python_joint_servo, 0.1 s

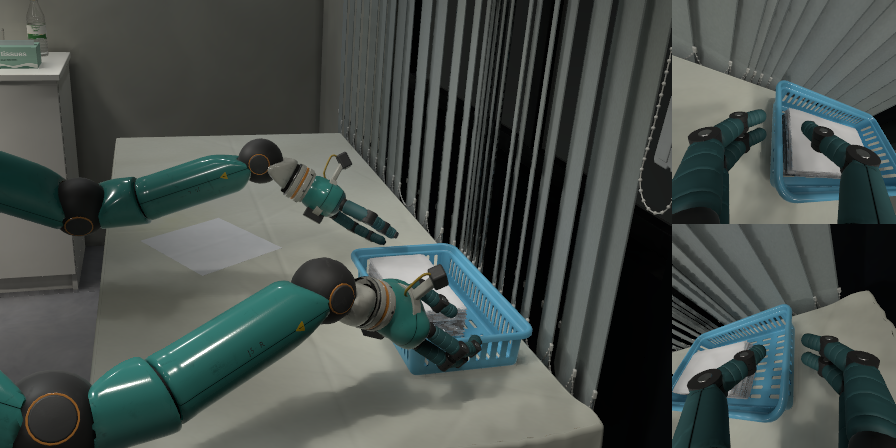R joints 88 28 -23 58 33 -42 127, 851 -94 834, 83 31 -45, 11 -90 -42, 39, tips 0 -29 146, 12 27 146, -12 27 146. L joints 81 31 -2 60 -144 49 -71, 850 223 835, 85 -25 -47, -4 -91 41, 38, tips 0 28 145, 12 -27 146, -12 -27 146. Torso joints 335. Camera 485 -872 1315, 23 90 -38, 97 -23 4
right.servo_j([1.532, 0.497, -0.409, 1.007, 0.581, -0.727, 2.216])
right.gripper.move(0.039)
right.move_thumb(0.000, -0.029, 0.146)
right.move_index(0.012, 0.027, 0.146)
right.move_middle(-0.012, 0.027, 0.146)
left.servo_j([1.413, 0.538, -0.040, 1.051, -2.517, 0.852, -1.246])
left.gripper.move(0.038)
left.move_thumb(0.000, 0.028, 0.145)
left.move_index(0.012, -0.027, 0.146)
left.move_middle(-0.012, -0.027, 0.146)
torso.move(0.335)

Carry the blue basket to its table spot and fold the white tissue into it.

right.servo_j([1.541, 0.468, -0.413, 0.932, 0.585, -0.671, 2.188])
right.gripper.move(0.038)
right.move_thumb(0.000, -0.028, 0.145)
right.move_index(0.012, 0.028, 0.146)
right.move_middle(-0.012, 0.028, 0.146)
left.servo_j([1.415, 0.527, -0.049, 0.994, -2.502, 0.800, -1.275])
left.gripper.move(0.039)
left.move_index(0.012, -0.028, 0.146)
left.move_middle(-0.012, -0.028, 0.146)
